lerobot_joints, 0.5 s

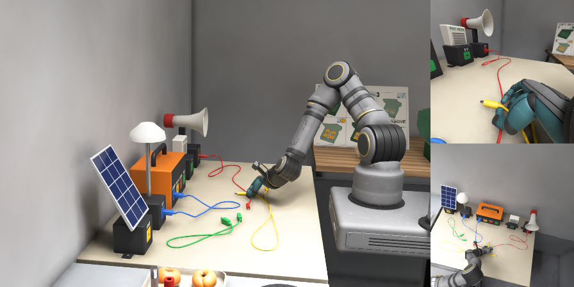R joints 70 51 43 135 30 -61 18, 430 -215 1, 66 -1 -75, -2 -100 0, 2, tips 15 30 91, 15 54 91, 5 36 62. Torso joints 528. Base. Camera 320 1362 579, 13 -96 -25, -99 -14 1
{"j1.pos": 70.5, "j2.pos": 50.7, "j3.pos": 43.0, "j4.pos": 134.7, "j5.pos": 30.0, "j6.pos": -61.1, "j7.pos": 17.9, "grip.pos": 3, "thumb_x.pos": 14.5, "thumb_y.pos": 30.3, "thumb_z.pos": 90.8, "index_x.pos": 15.1, "index_y.pos": 53.6, "index_z.pos": 91.3, "middle_x.pos": 4.8, "middle_y.pos": 36.3, "middle_z.pos": 61.9, "t1.pos": 527.9, "forward.pos": 0.0, "left.pos": 0.0, "turn_left.pos": 0.0}

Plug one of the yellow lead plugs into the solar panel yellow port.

{"j1.pos": 72.0, "j2.pos": 45.9, "j3.pos": 45.5, "j4.pos": 136.3, "j5.pos": 33.3, "j6.pos": -58.3, "j7.pos": 17.2, "grip.pos": 0, "thumb_x.pos": 14.6, "thumb_y.pos": 34.0, "thumb_z.pos": 90.7, "index_x.pos": 14.6, "index_y.pos": 54.2, "index_z.pos": 92.0, "middle_x.pos": 4.7, "middle_y.pos": 36.7, "middle_z.pos": 62.7, "t1.pos": 527.9, "forward.pos": 0.0, "left.pos": -0.1, "turn_left.pos": 0.0}
